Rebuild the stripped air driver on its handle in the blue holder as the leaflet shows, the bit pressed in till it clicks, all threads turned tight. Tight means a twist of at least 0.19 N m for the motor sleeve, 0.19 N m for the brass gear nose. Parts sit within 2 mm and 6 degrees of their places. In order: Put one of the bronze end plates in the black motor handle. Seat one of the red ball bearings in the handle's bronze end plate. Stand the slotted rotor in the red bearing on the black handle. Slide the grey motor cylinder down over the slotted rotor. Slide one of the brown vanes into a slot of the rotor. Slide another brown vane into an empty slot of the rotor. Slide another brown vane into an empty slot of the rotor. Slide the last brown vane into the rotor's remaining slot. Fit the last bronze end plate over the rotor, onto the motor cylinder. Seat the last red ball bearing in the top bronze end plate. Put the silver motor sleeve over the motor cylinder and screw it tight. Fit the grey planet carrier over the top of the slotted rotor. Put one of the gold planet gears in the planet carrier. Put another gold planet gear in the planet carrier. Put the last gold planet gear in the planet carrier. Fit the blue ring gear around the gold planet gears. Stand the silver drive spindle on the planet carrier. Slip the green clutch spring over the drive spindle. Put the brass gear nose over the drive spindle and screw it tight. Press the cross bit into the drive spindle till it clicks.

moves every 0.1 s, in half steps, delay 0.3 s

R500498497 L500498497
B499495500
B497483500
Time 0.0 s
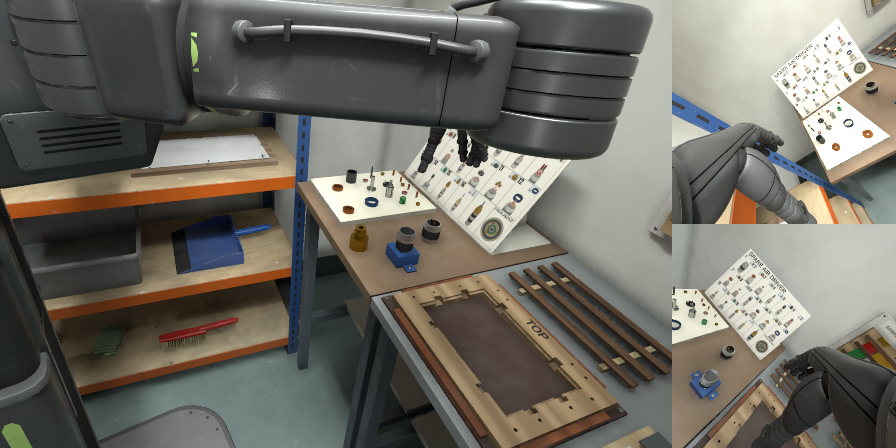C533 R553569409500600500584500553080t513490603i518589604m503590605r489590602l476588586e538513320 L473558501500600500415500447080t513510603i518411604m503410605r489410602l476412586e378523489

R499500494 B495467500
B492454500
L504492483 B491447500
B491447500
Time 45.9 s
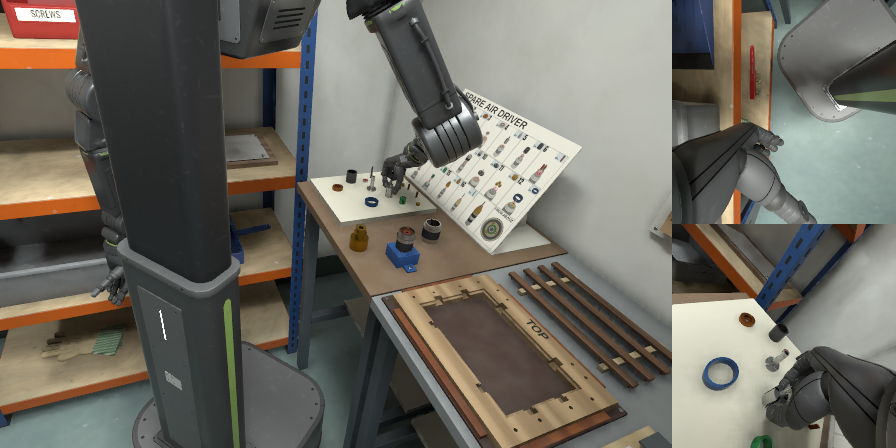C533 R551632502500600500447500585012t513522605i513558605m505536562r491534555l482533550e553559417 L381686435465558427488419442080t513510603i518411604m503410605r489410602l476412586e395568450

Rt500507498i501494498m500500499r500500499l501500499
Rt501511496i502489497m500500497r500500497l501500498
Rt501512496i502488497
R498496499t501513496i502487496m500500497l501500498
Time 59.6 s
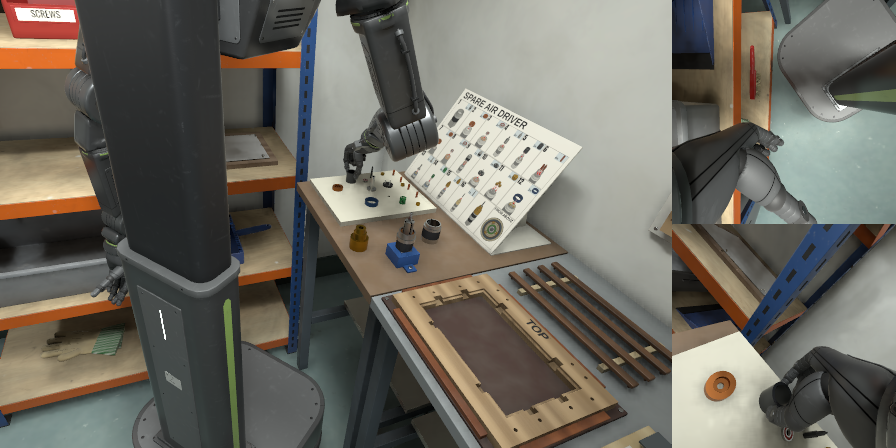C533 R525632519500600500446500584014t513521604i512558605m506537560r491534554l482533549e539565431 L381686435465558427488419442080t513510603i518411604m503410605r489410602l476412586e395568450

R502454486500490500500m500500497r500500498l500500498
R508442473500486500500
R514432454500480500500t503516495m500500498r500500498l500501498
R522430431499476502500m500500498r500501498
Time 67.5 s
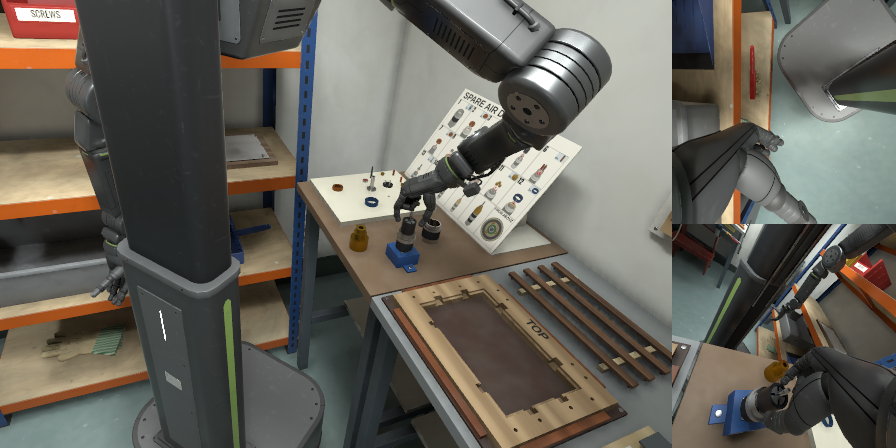C533 R552615437498600503402498522023t513515605i513564606m505536562r492534555l482533549e568527377 L381686435465558427488419442080t513510603i518411604m503410605r489410602l476412586e395568450

R497458501
R497468501
R500480500
hold
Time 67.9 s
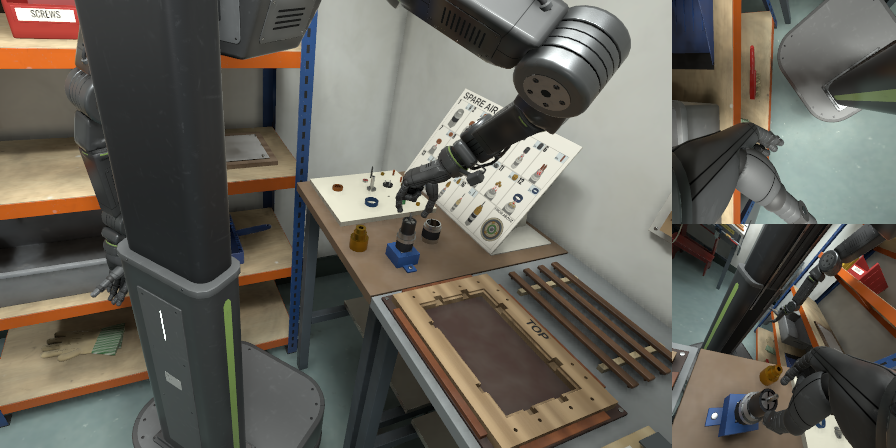C533 R552610437499600503402498522023t513515605i513564606m505536562r492534555l482533550e571521377 L381686435465558427488419442080t513510603i518411604m503410605r489410602l476412586e395568450

hold
hold
R501488515500502500500t500503500i500496500
R507478532500506500500t500509500i500494500
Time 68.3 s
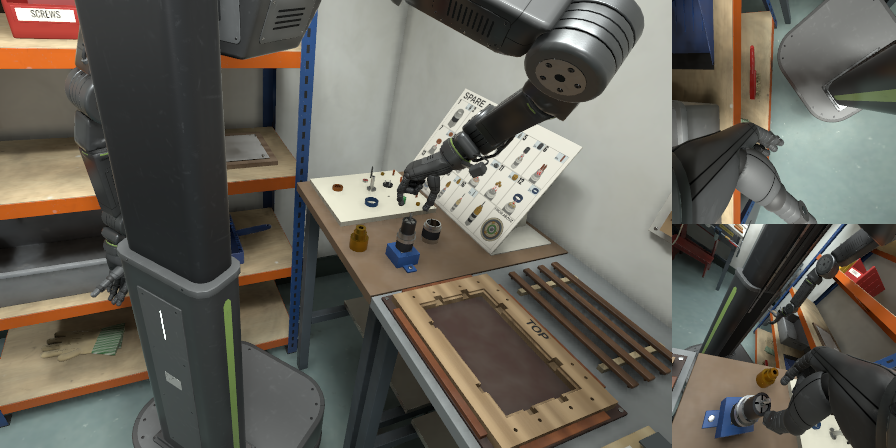C533 R552606437498600503402498522023t513515605i513564606m505536562r492534555l482533550e573516377 L381686435465558427488419442080t513510603i518411604m503410605r489410602l476412586e395568450

R514476555500510500500t500511500i500494500
R518484575500514500500t500505500i500493500
R524496596500520500500i500497499
R528504610498524499500t500505498i501492498m500500499
R530512618498530499500t500502500i500497500m500501500
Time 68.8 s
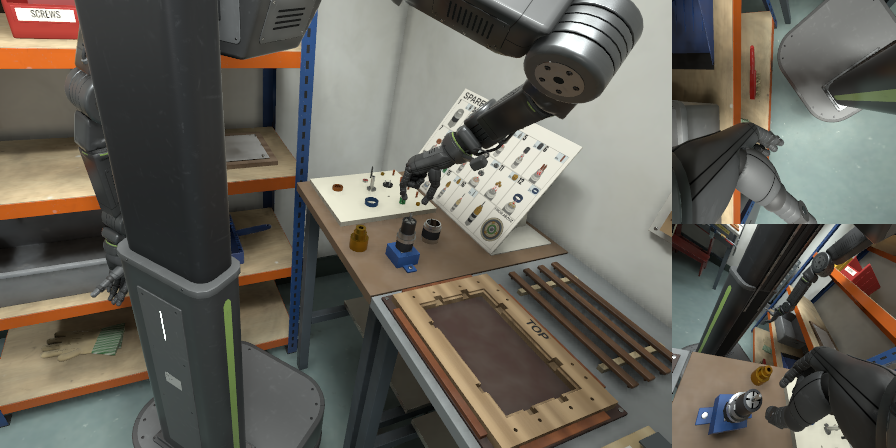C533 R552604440498600503403498524016t513520605i513560606m505536562r492534555l482533550e573517378 L381686435465558427488419442080t513510603i518411604m503410605r489410602l476412586e395568450

R530518623499534497500t500503499i500496499m500500499
R530526623501538498500t500508498i501492498m500500498r500500498l500501498
R531530621501542498500t500501500i500499500m500500501r499500500l500500501
R529534614501544498500t500505499i500496499m500500499r500500499l500500499
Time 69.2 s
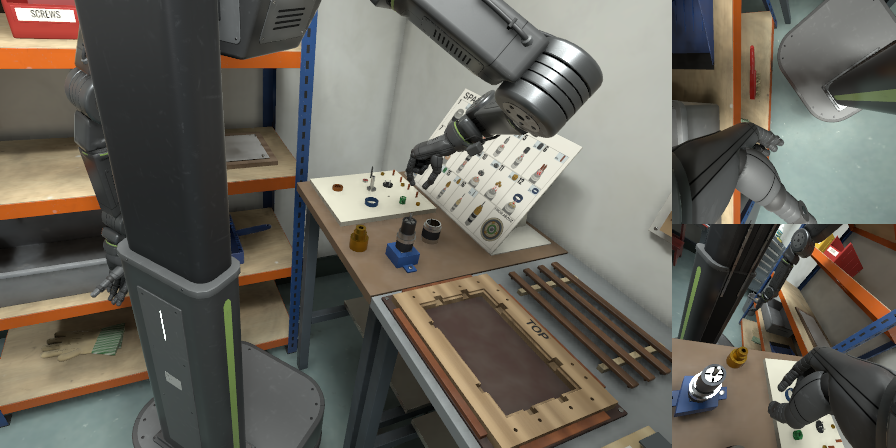C533 R557603456498600502406498535006t513526604i513553605m505536562r492534555l482533550e570532385 L381686435465558427488419442080t513510603i518411604m503410605r489410602l476412586e395568450

R529538608499544497500t500495502i499505502m500500502r500500501l500500501
R525542600499544497500m500500501
R524546591499546497500
R522550583501546498500t500498500
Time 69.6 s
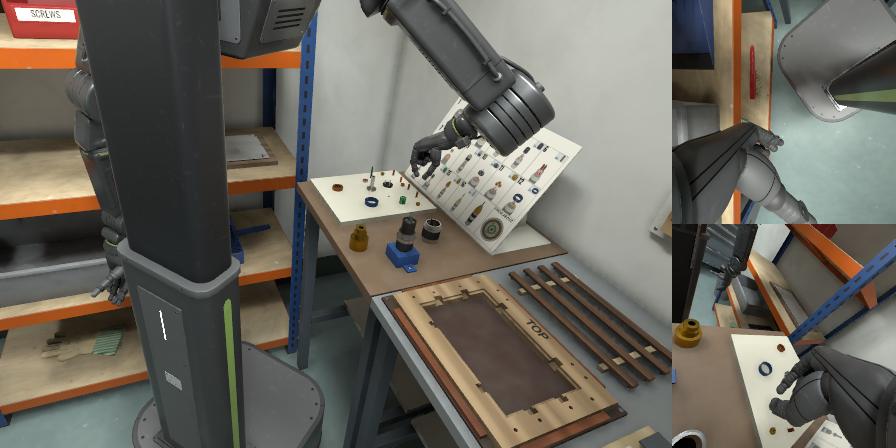C533 R562607476498600502416498554000t513530603i514549604m505537561r491534555l482533549e567544399 L381686435465558427488419442080t513510603i518411604m503410605r489410602l476412586e395568450

R519556573501546498500
R515560559501544498500
R511562545499540497500
R508554528499534497500
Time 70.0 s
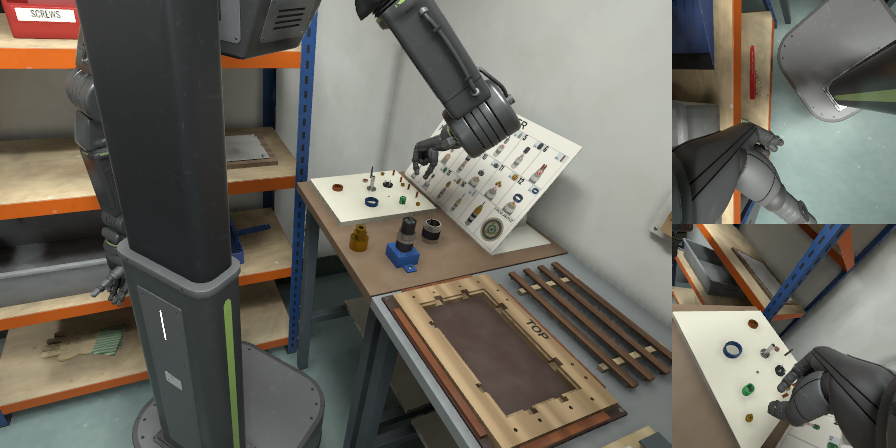C533 R567616495499600500435499576006t513526605i513553606m505537562r492534555l482533550e562551412 L381686435465558427488419442080t513510603i518411604m503410605r489410602l476412586e395568450

R504546514501528498500
R503528505
R500514500
hold
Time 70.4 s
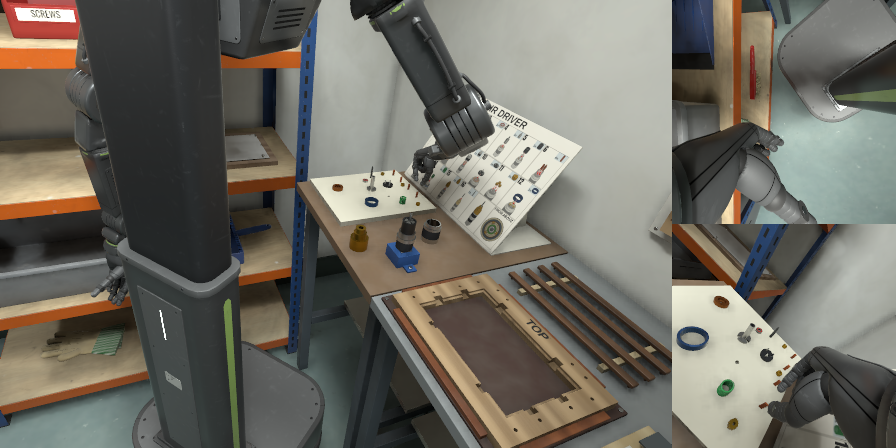C533 R570626504499600499455500589007t513525604i513553606m505537562r492534555l482533550e557555421 L381686435465558427488419442080t513510603i518411604m503410605r489410602l476412586e395568450

hold
hold
hold
hold
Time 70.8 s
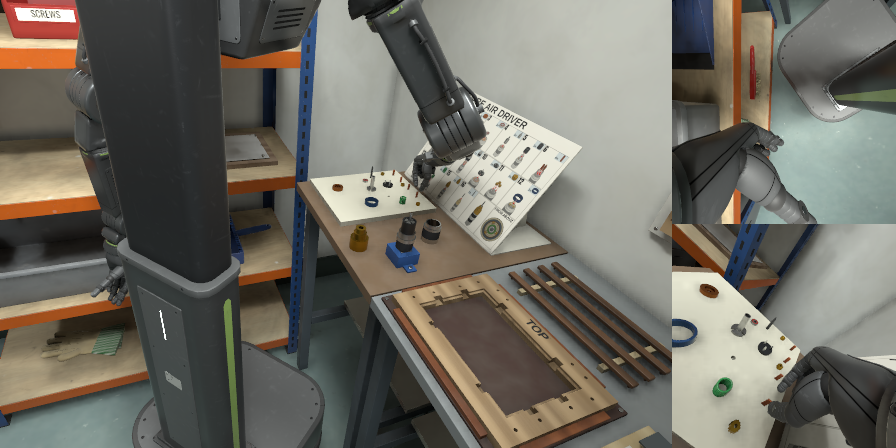C533 R570629505499600500462500592007t513525604i513553606m505537562r492534555l482533550e556557422 L381686435465558427488419442080t513510603i518411604m503410605r489410602l476412586e395568450

R499500496
hold
hold
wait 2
R498508499499500497500
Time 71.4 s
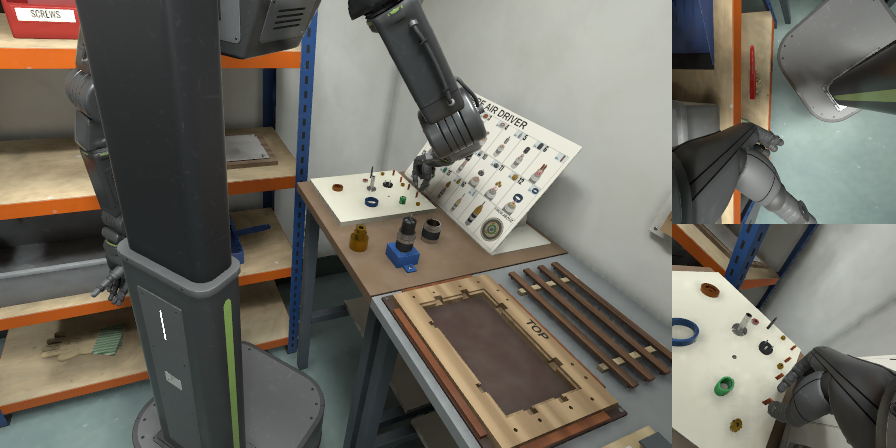C533 R570630504499600500462500592007t513525604i513553606m505537562r492534555l482533550e556557421 L381686435465558427488419442080t513510603i518411604m503410605r489410602l476412586e395568450

R499518497
R499522497
R499518497500498500500
R498512499
hold
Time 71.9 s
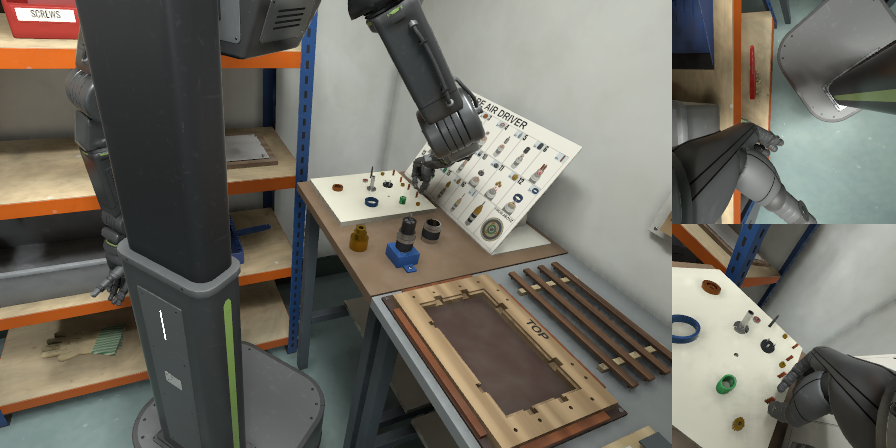C533 R570631504500600500462500592007t513525604i513553606m505537562r492534555l482533550e555557422 L381686435465558427488419442080t513510603i518411604m503410605r489410602l476412586e395568450

hold
hold
Rt500503500i501496500
Rt500505500i501494500
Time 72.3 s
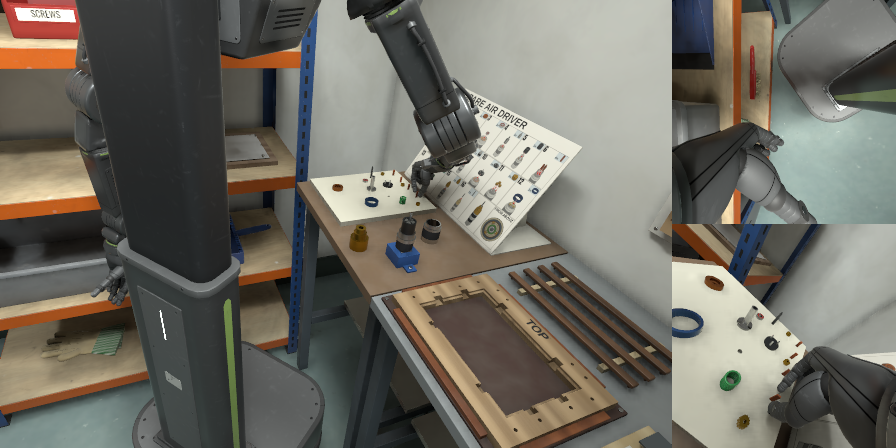C533 R570634504500600500461500592007t513525604i513553606m505537562r492534555l482533550e554557423 L381686435465558427488419442080t513510603i518411604m503410605r489410602l476412586e395568450

Rt500505500i501493500
Rt499505500i500493499
Rt499505500i500494499
Rt500505500
Rt500502499i500498499
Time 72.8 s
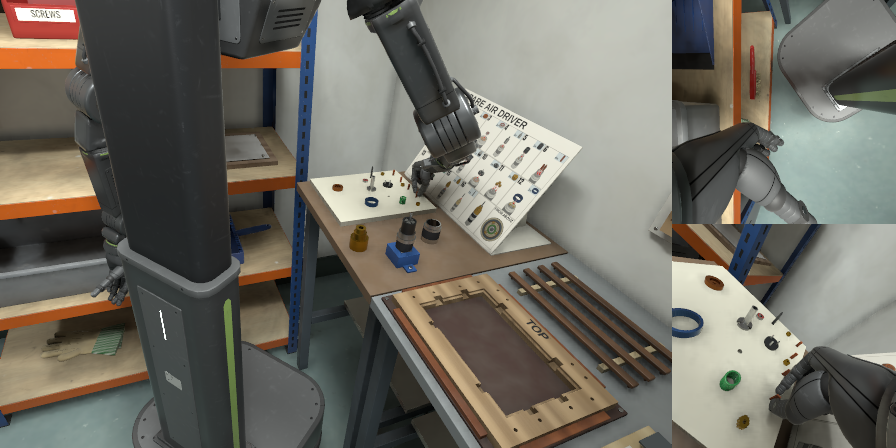C533 R570634504500600500461500592000t513529605i514548606m505537562r492534555l482533550e554557424 L381686435465558427488419442080t513510603i518411604m503410605r489410602l476412586e395568450

Rt501506497i501493497m500500499r500500499l500500499
R500496500t501507497i501492497m500500497r500500497l501500498
R500488500
R499474497m500500497l501500498
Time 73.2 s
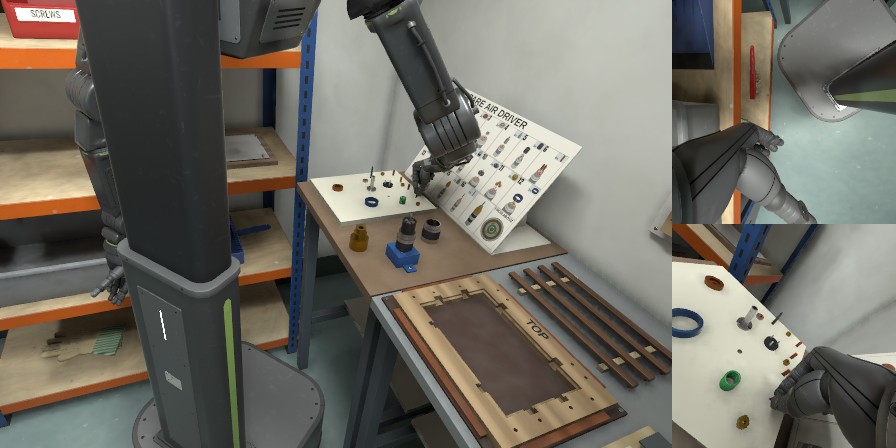C533 R570634504500600500461500592000t512532605i514544606m505537562r492534555l482533550e554557424 L381686435465558427488419442080t513510603i518411604m503410605r489410602l476412586e395568450

R498456493m500500497r500500498l500500498
R496438486499502502500r500500498l500500498
R493422468499504504500
R489414448498504506500m500500497r500500498l500501498
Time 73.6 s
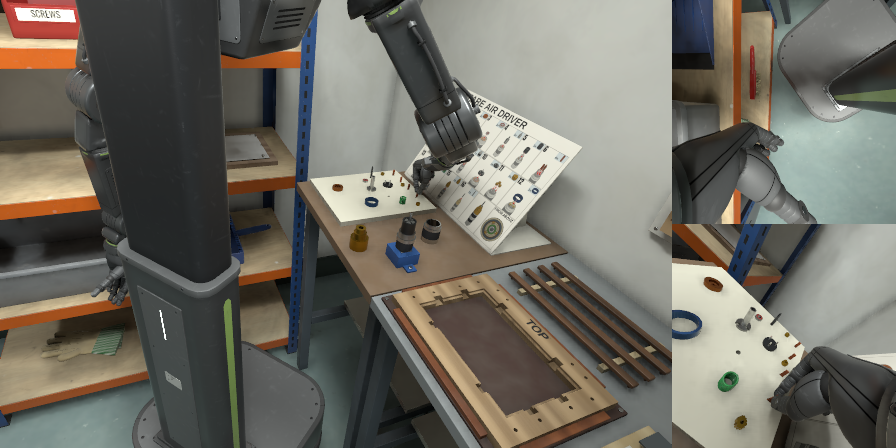C533 R570632504500600500461500592000t513533604i514543605m505537559r492534553l483533548e555557423 L381686435465558427488419442080t513510603i518411604m503410605r489410602l476412586e395568450

R483414421498506508500
R478418399496506511500
R476428383498508514500
R474436376497508516500m500501499r500501499l500501499
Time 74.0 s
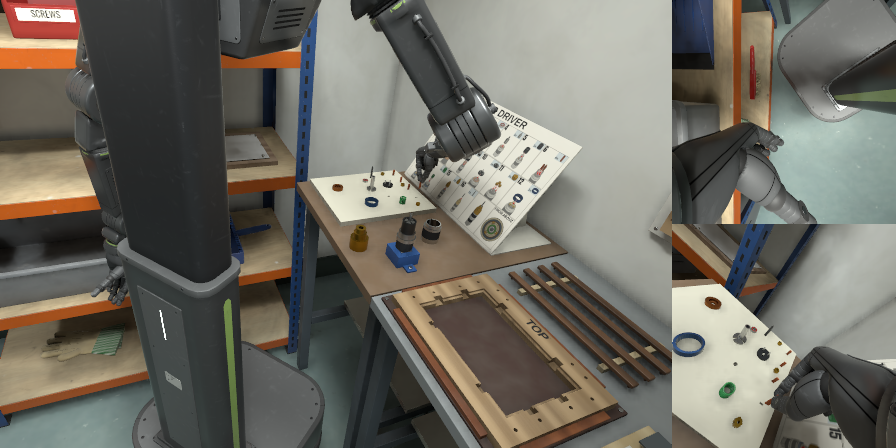C533 R569620500499600499463500593000t512533604i514543605m505537556r492533551l482533545e559554413 L381686435465558427488419442080t513510603i518411604m503410605r489410602l476412586e395568450

R471446371497510516500e525404380
R470454369495510517500
R470464369496510518500
R471470371496512520500r499501499
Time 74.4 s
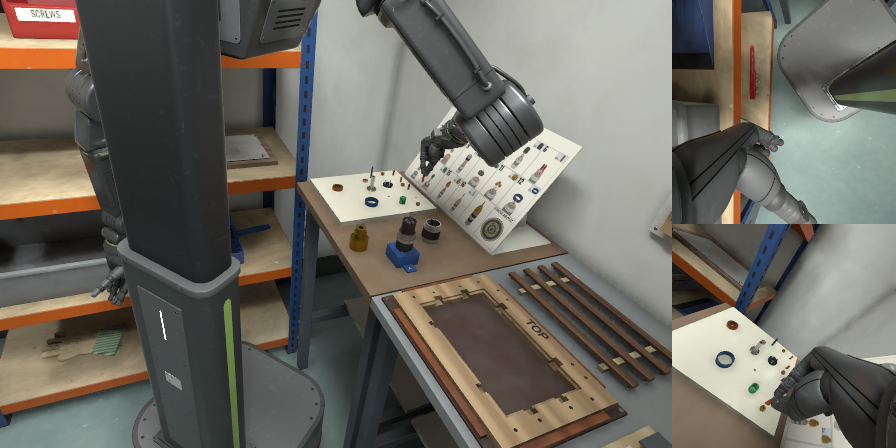C533 R566608482493600499467499594000t512533604i514543605m505537554r492534549l482534544e564544392 L381686435465558427488419442080t513510603i518411604m503410605r489410602l476412586e395568450

R470480375496512520500e496394425
R471490380495512522500e457444417
R477510394496512520500e427500418
R485528414497510516500e426526437
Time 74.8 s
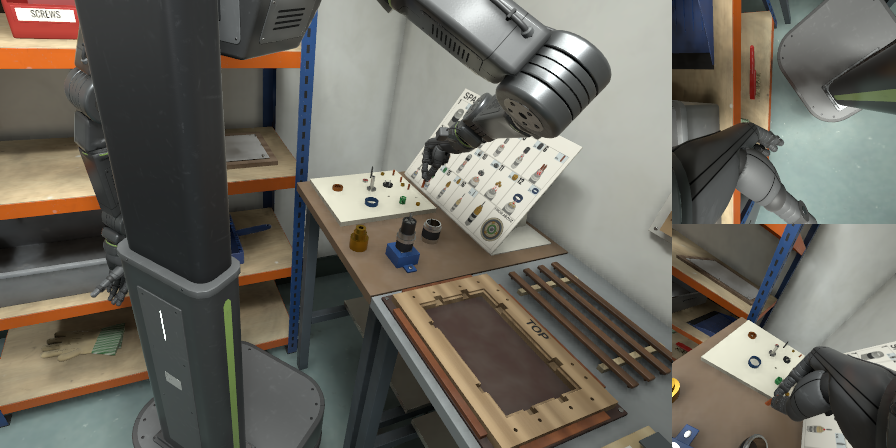C533 R561601459484599498473498596000t512533604i514543605m505538554r492535548l482535544e568524374 L381686435465558427488419442080t513510603i518411604m503410605r489410602l476412586e395568450

R492540445497506510500
R496544473
R498532493
hold
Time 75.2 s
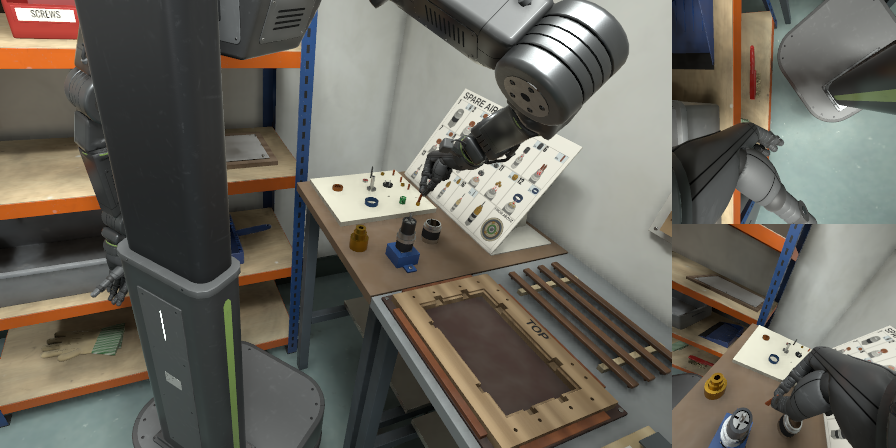C533 R557601441473596498480496598000t512533604i514543605m505538554r491535548l482535544e559519361 L381686435465558427488419442080t513510603i518411604m503410605r489410602l476412586e395568450

hold
hold
hold
hold
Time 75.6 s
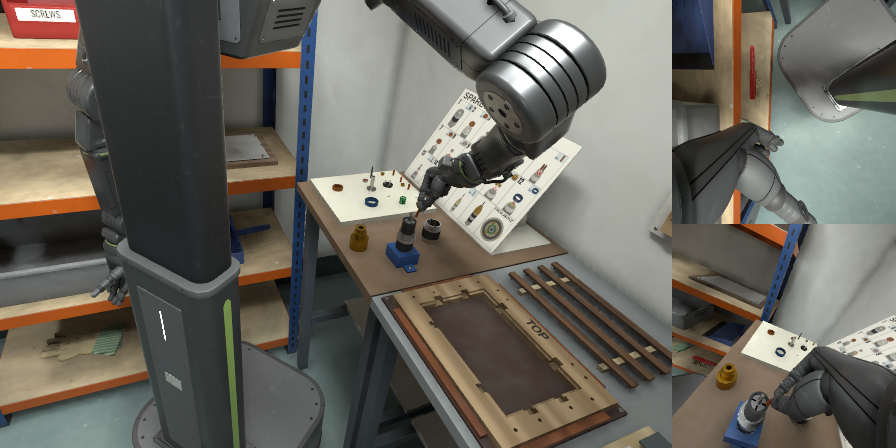C533 R556607438471596497481497598000t512533604i514543605m505538554r491535548l482535544e556523361 L381686435465558427488419442080t513510603i518411604m503410605r489410602l476412586e395568450

R499500502
R499500504
hold
hold
hold
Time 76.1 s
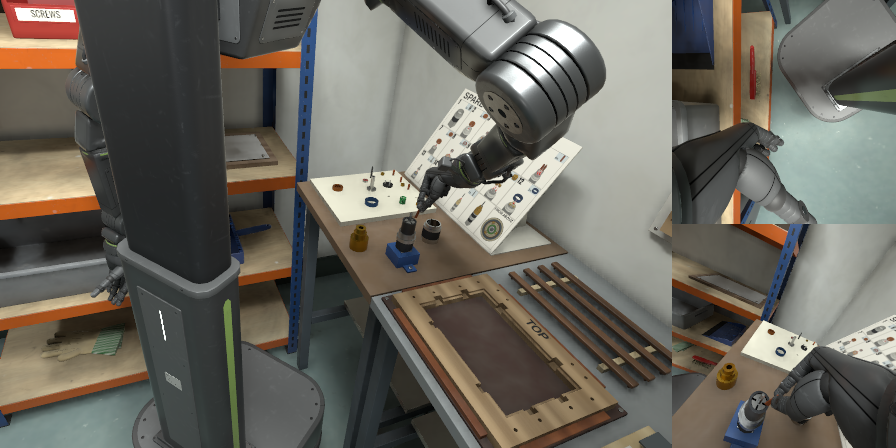C533 R556607438471596497481497598000t512533604i514543605m505538554r491535548l482535544e556523361 L381686435465558427488420442080t513510603i518411604m503410605r489410602l476412586e395568450

R497502501500506500500
R495504503500512500500
R495504503500516500500
R495504503500514500500
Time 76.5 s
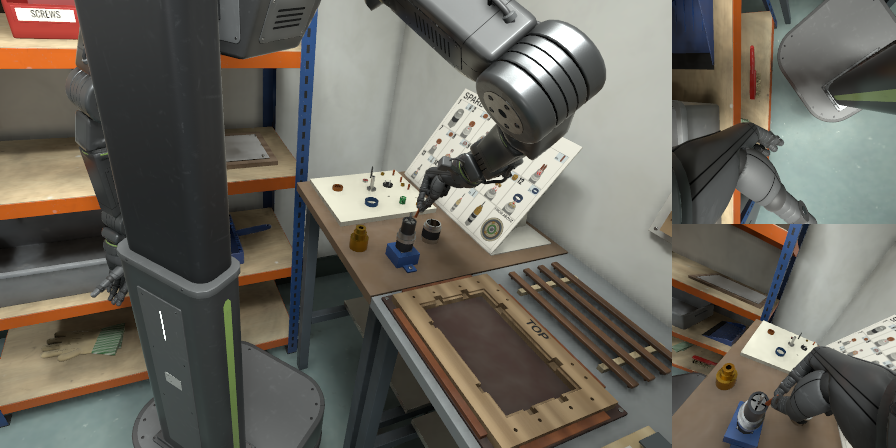C533 R556607438471596497481497598000t512533604i514543605m505538554r491535548l482535544e556523361 L381686435465558427488419442080t513510603i518411604m503410605r489410602l476412586e395568450

R496504501
R497506501
R499506502500502500500
R499506502
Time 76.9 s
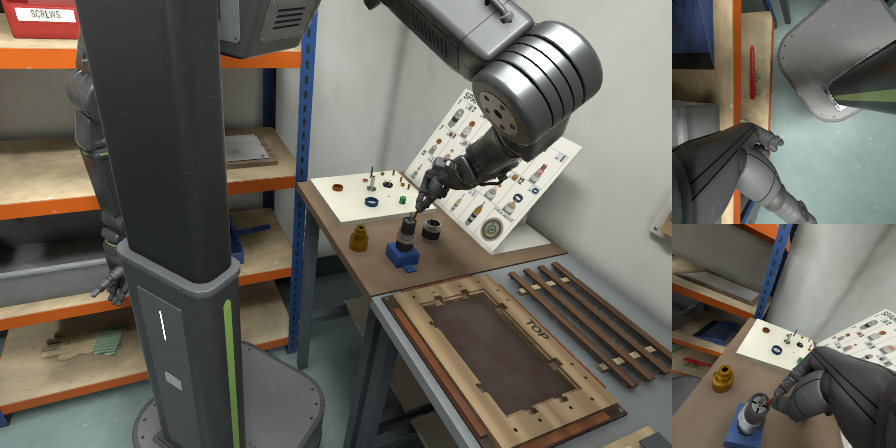C533 R555608438470595500489497599000t512533604i514543605m505538554r491535548l482535544e555524360 L381686435465558427488419442080t513510603i518411604m503410605r489410602l476412586e395568450

R501504503t502507498
hold
R501502503
R500502500499500497500
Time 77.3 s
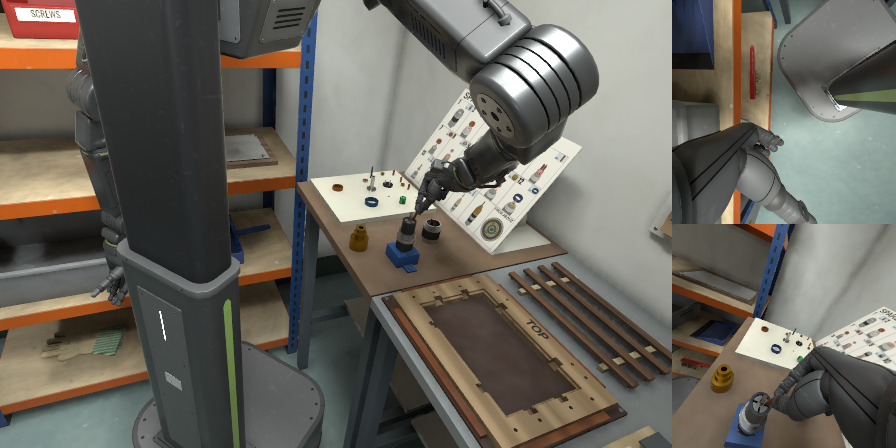C533 R555609438470595500491497600000t512533604i514543605m505538554r491535548l482535544e554524360 L381686435465558427488419442080t513510603i518411604m503410605r489410602l476412586e395568450

R496502499502500488500
R490502497505500477500
R486502498510500469500
R484502497510500468500
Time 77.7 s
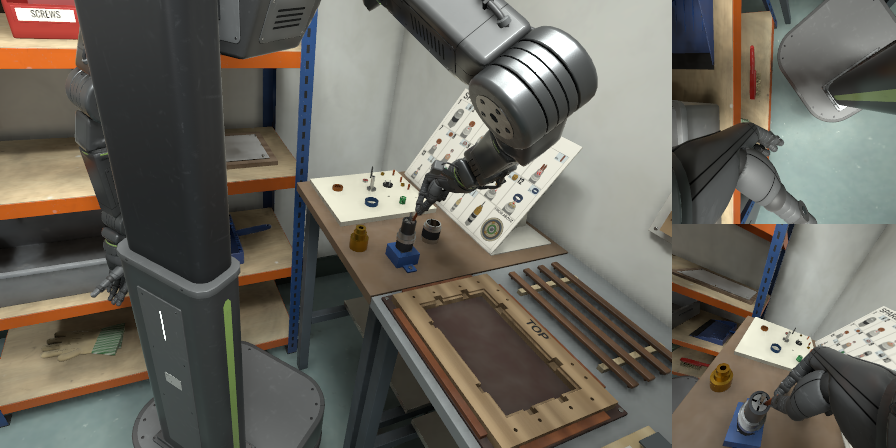C533 R556609438471596500491497600000t513533604i514543605m505538554r491535548l482535544e554525360 L381686435465558427488419442080t513510603i518411604m503410605r489410602l476412586e395568450

R488502498507500477500e493488489
hold
hold
hold
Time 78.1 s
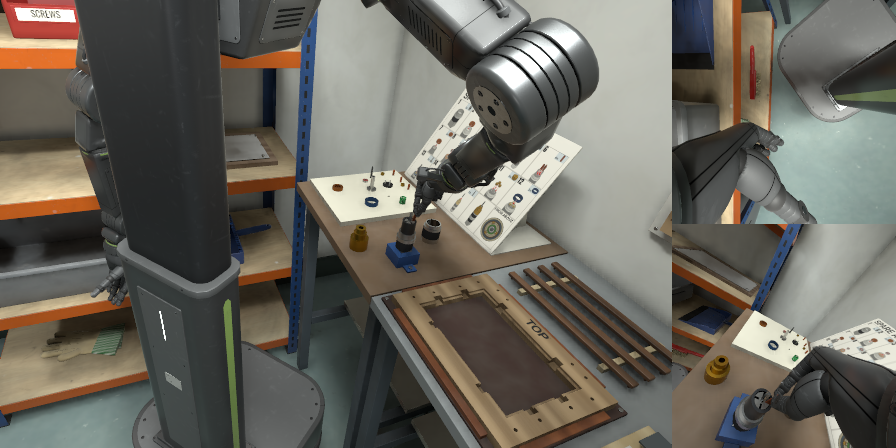C533 R554610438485599504490495599000t513533604i514543605m505538554r491535548l482535544e552523357 L381686435465558427488419442080t513510603i518411604m503410605r489410602l476412586e395568450

R499500502
hold
hold
R499502502
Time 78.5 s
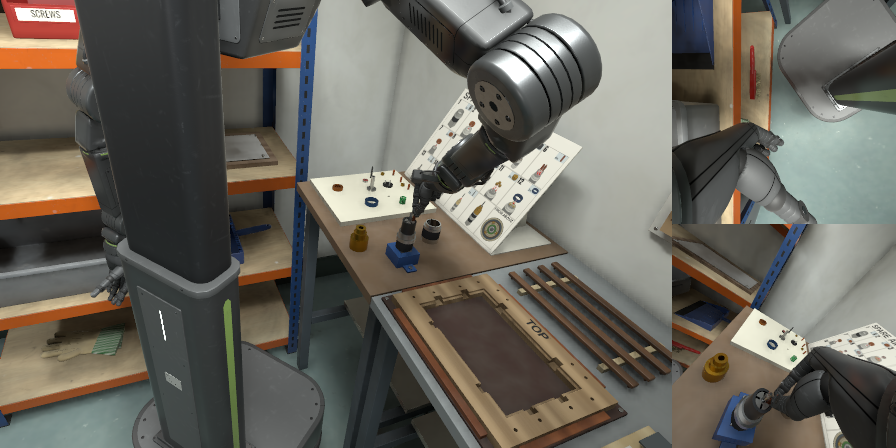C533 R554610438490599506490493599000t513533604i514543605m505538554r491535548l482535544e552522357 L381686435465558427488419442080t513510603i518411604m503410605r489410602l476412586e395568450

R499506502
R499506502
R499504502
hold
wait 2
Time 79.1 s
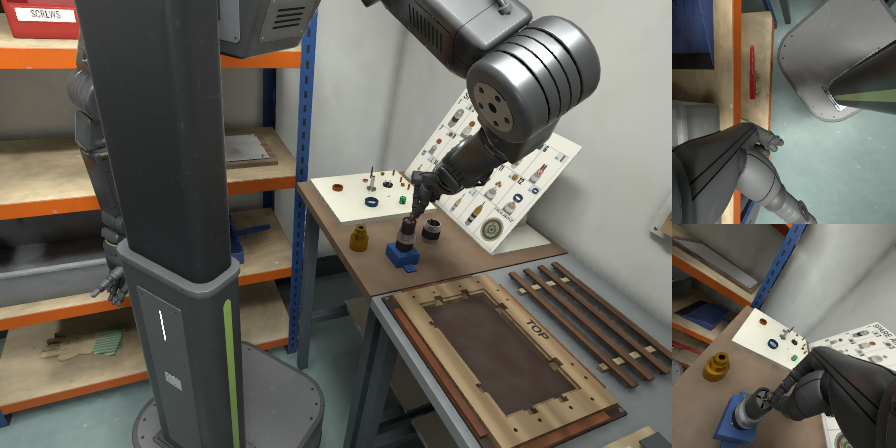C533 R554611438490599506490493599000t513533604i514543605m505538554r491535548l482535544e552522357 L381686435465558427488419442080t513510603i518411604m503410605r489410602l476412586e395568450

Rt501503499i501496499
Rt501500500i500499500
Rt500499500i500501500
Rt500498500i500501500
Rt500498500i500503500
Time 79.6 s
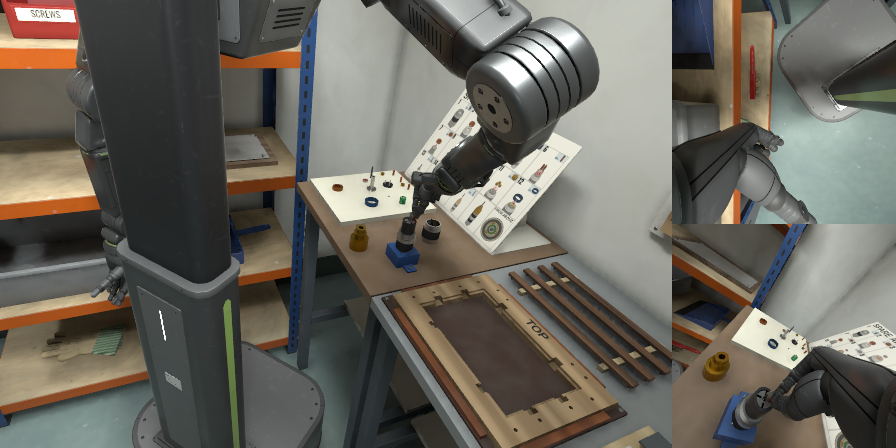C533 R554611438490599506490493599000t513533604i514543605m505538554r491535548l482535544e552523357 L381686435465558427488419442080t513510603i518411604m503410605r489410602l476412586e395568450

Rt500498500i499505500
Rt500495499i498511499m500499503r500499502l500500501
Rt500496500m500500505r501498503l500498504
Rt500498500i499506499m500500505r500499505
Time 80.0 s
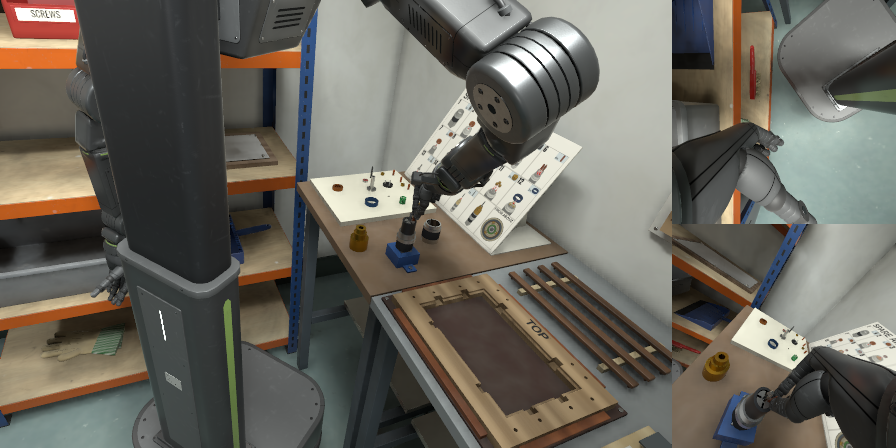C533 R554611438490599506490493599000t513530605i514543605m505538554r491535548l482535544e552523357 L381686435465558427488419442080t513510603i518411604m503410605r489410602l476412586e395568450

Rm500501503r500500504l500499502
Rt500501500m500500502r500500502l500500501
Rm500500502r500500502l501500501
R499498502
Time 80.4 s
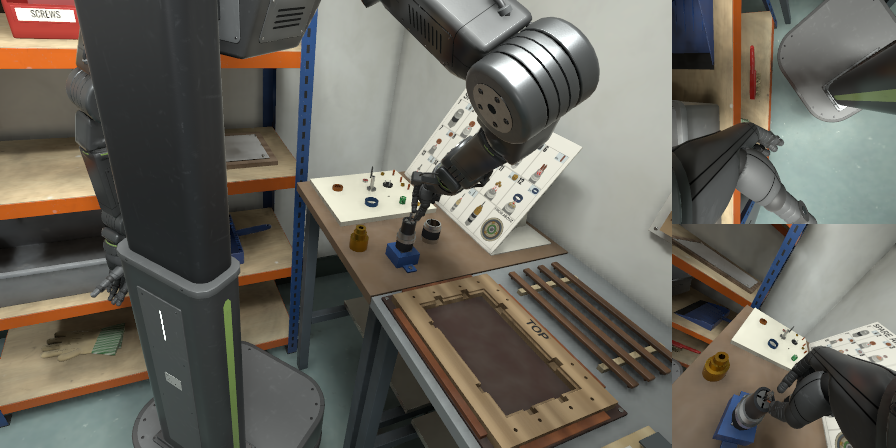C533 R554611438490599506490493599006t512526604i513551605m505537558r492534550l482534546e552523357 L381686435465558427488419442080t513510603i518411604m503410605r489410602l476412586e395568450

R499494502r500500502l500500501
R499488502m500500501l500500501
R497480501l500500501
R497476501m500499501
R497474501l500500501e491490489
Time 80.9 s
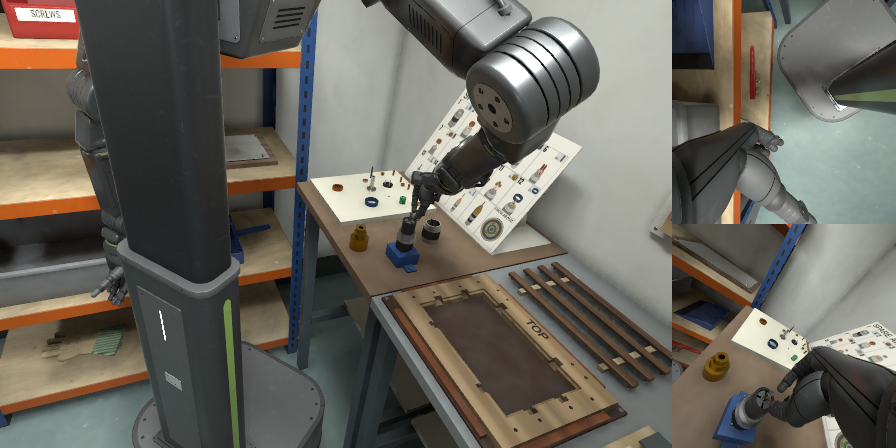C533 R554611438490599506490493599006t512527604i513552605m505537561r492534554l482533548e552522357 L381686435465558427488419442080t513510603i518411604m503410605r489410602l476412586e395568450

R499476502e487496488
hold
hold
hold
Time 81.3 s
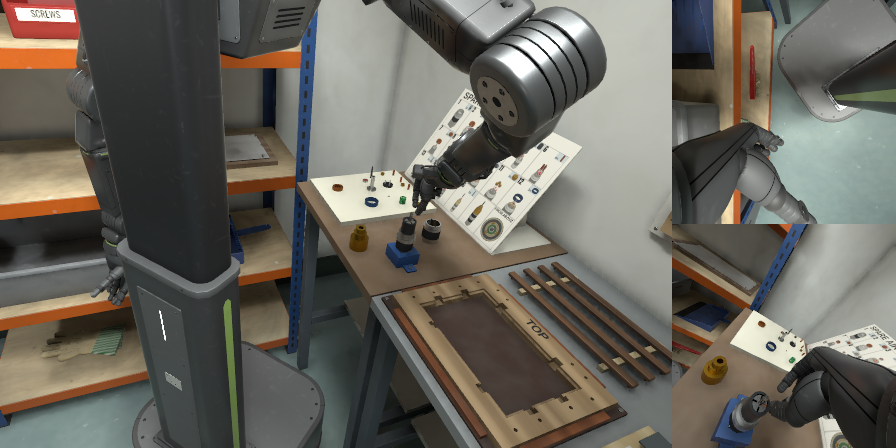C533 R554607438490599506490493599005t512527604i513552605m505537562r492534555l482533549e552520356 L381686435465558427488419442080t513510603i518411604m503410605r489410602l476412586e395568450

hold
R501488517501496498500t500499500i500501500e497510503
R499478535499494497500e494524506
R501474563499490496500e507538523
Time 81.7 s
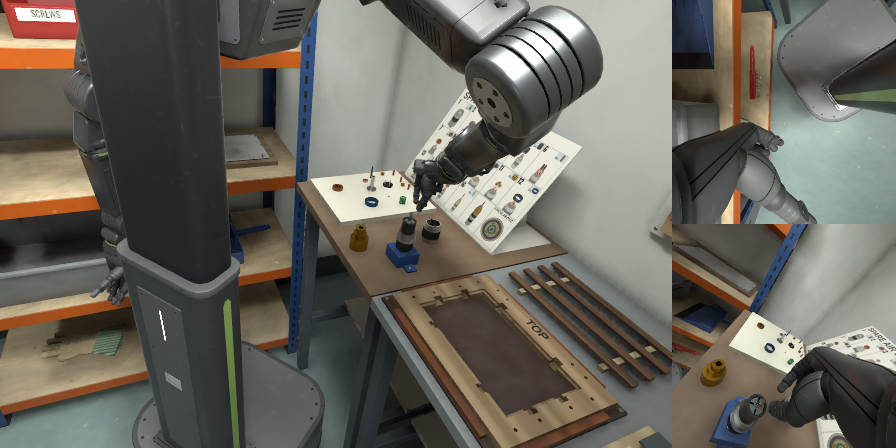C533 R554605438490599506490493599005t512527604i513552605m505537562r492534555l482533550e550520355 L381686435465558427488419442080t513510603i518411604m503410605r489410602l476412586e395568449

R502478587497490495500
R504486608497488495500
R505490623497486495500
R504496633497486495500
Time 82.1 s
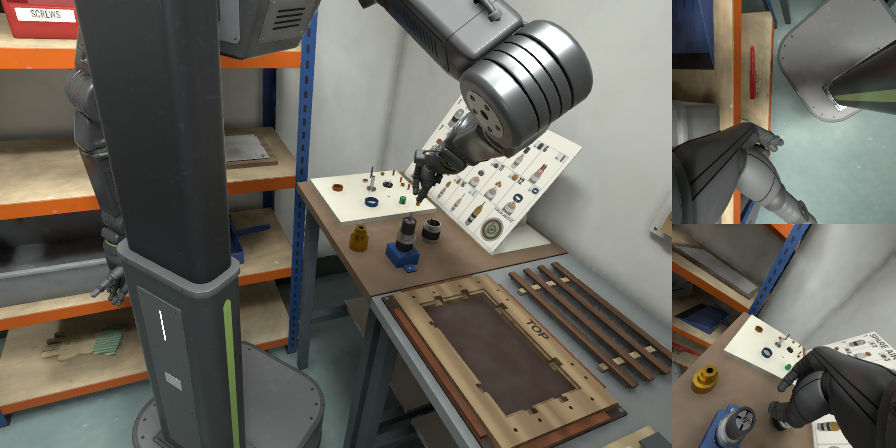C533 R554602444491600505486494599006t512526604i513553605m505537562r492534555l482533550e550523356 L381686435465558427488420442080t513510603i518411604m503410605r489410602l476412586e395568450

R505498638499486496500e522590610
R502502639499486496500
R502506639499488496500
R500508639499488496500
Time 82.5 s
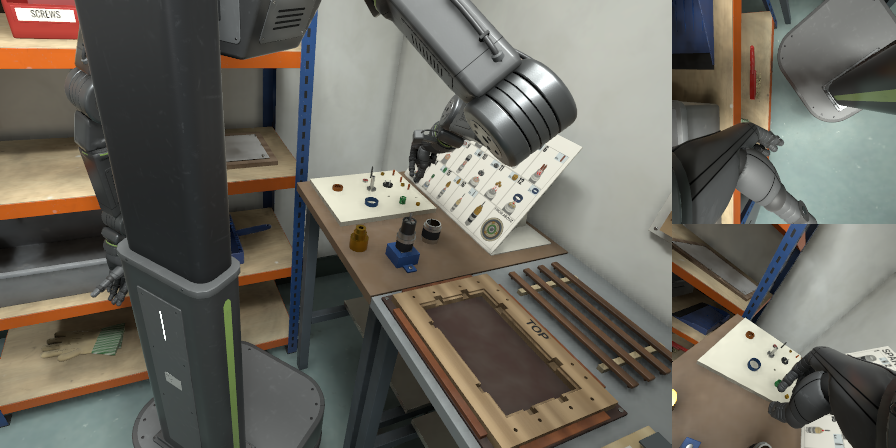C533 R555602465494600502478497598006t512526604i513553605m505537562r492534555l482533550e557534369 L381686435465558427488419442080t513510603i518411604m503410605r489410602l476412586e395568450

R500512639499488496500
R500514639501488496500
R501518637501490496500
R501524637501492496500
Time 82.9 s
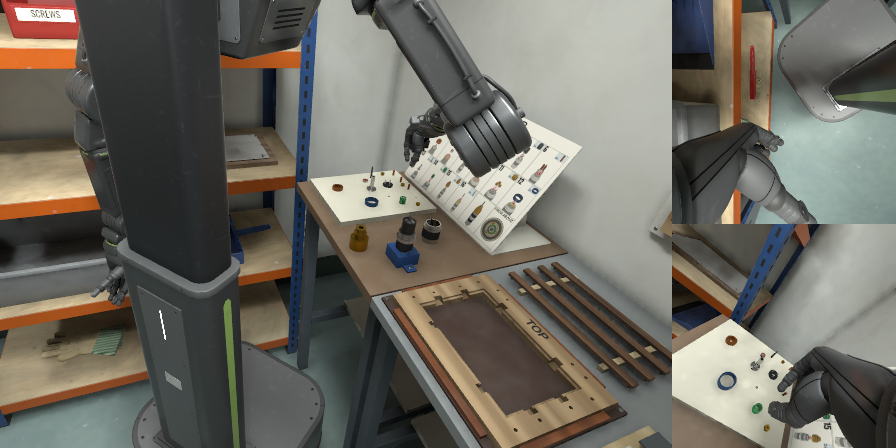C533 R556603488496600500471498596006t512526604i513553605m505537562r492534555l482533550e559549390 L381686435465558427488419442080t513510603i518411604m503410605r489410602l476412586e395568450

R499528634501492496500
R499534628501494496500
R500538618501494496500
R500542601501496496500
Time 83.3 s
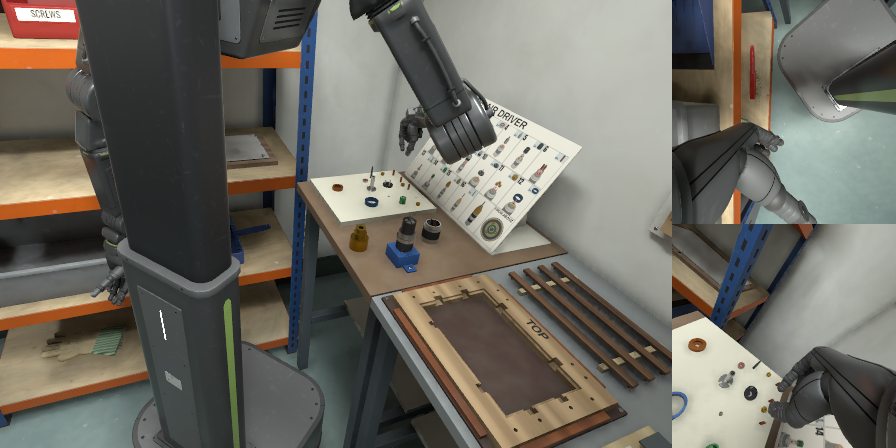C533 R557607511498600500466499594006t512526604i513553605m505537562r492534555l482533550e557556414 L381686435465558427488419442080t513510603i518411604m503410605r489410602l476412586e395568450

R498544579501496496500
R498544554
R497540530
R498528514
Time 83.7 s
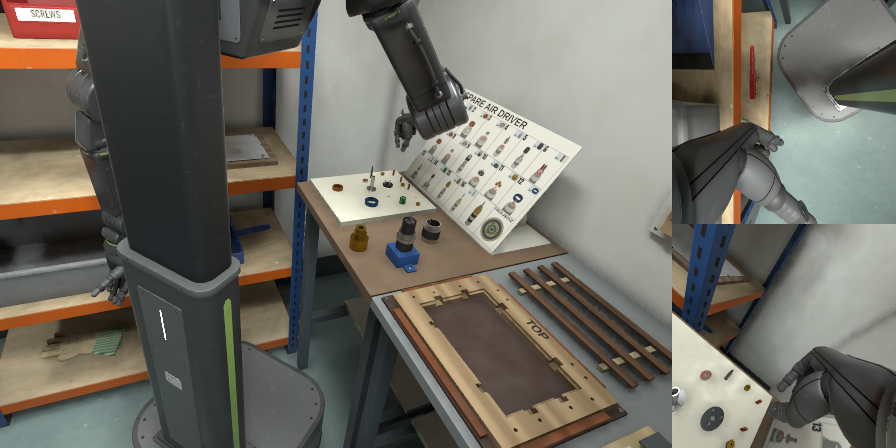C533 R557612529499600500463500593006t512526604i513553605m505537562r492534555l482533550e552555437 L381686435465558427488419442080t513510603i518411604m503410605r489410602l476412586e395568450

hold
hold
hold
hold
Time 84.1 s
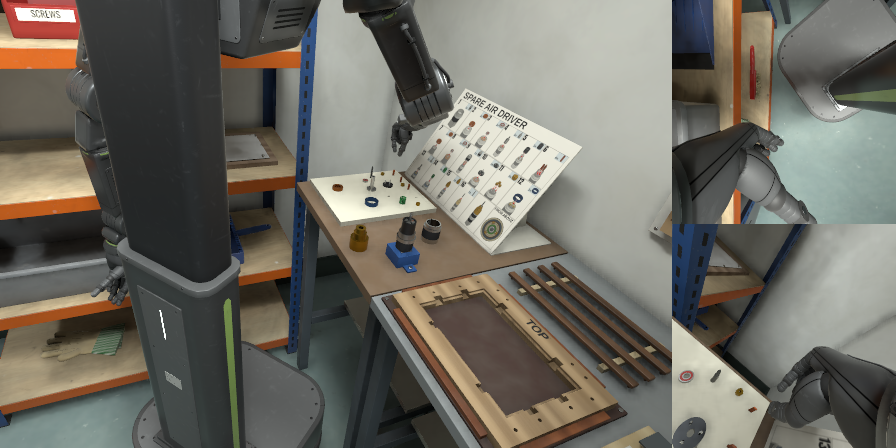C533 R557619536500600500462500592006t512526604i513553605m505537562r492534555l482533550e548553448 L381686435465558427488419442080t513510603i518411604m503410605r489410602l476412586e395568450

hold
hold
R499498496
hold
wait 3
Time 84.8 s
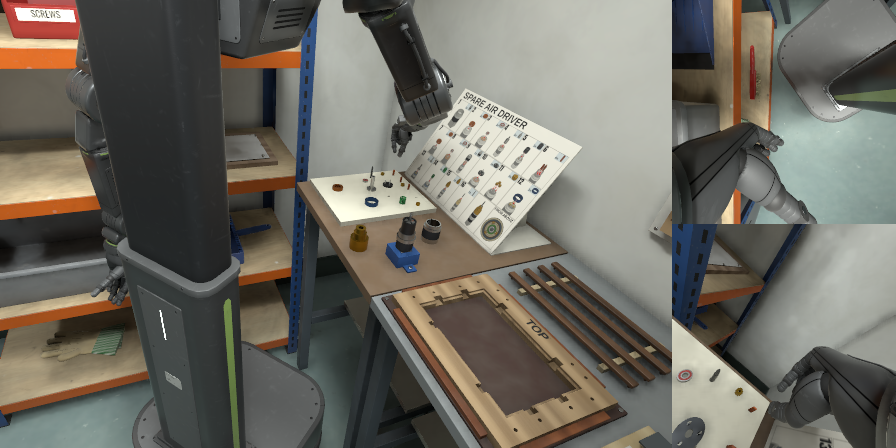C533 R557620536500600500462500592006t512526604i513553605m505537562r492534555l482533550e548553448 L381686435465558427488419442080t513510603i518411604m503410605r489410602l476412586e395568450

R499504497 L498504499e500504500
R499518497e498520499 L499518497e500518500
R499534497e497536501 L501536498e502536501
R498548499e497548501 L501550498e503550503
R500548500e500552500 L500552500e497552497
